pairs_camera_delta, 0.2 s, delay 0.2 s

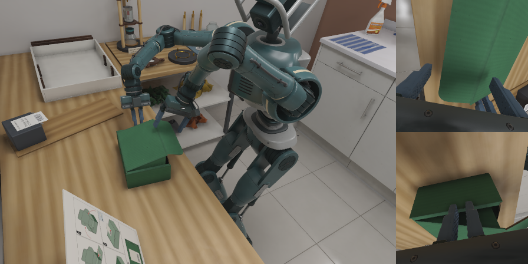R -240 -31 1122, 9 96 25, 93 -18 33, 14. L -114 -21 1064, -48 75 45, -81 -19 -55, 96. Base. Camera 1614, 7 -77 -64

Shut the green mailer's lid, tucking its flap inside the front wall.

R: position x=+0 y=+16 z=+14 rotation rx=+1.9 ry=+0.1 rz=-0.2 grip=-1 | L: position x=-34 y=+11 z=-7 rotation rx=-1.5 ry=-1.9 rz=+2.2 grip=+2 | base forward=+0 left=+0 turn_left=+0.0
